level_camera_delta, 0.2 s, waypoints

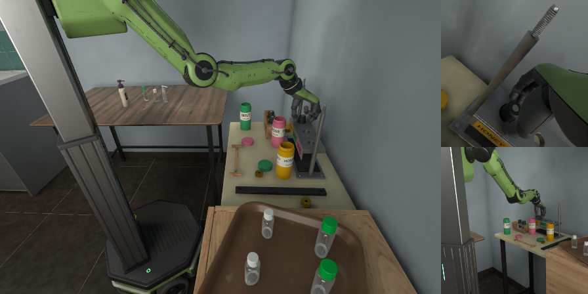R 299 392 777, 0 100 0, 100 0 7, 40, tips 15 19 124, 23 74 125, 6 75 125, -10 41 63. Base. Camera 1292, -3 55 84, 100 6 0

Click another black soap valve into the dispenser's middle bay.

R500485500500500500499t500500500i500500500m500500500r500500502 B500500500
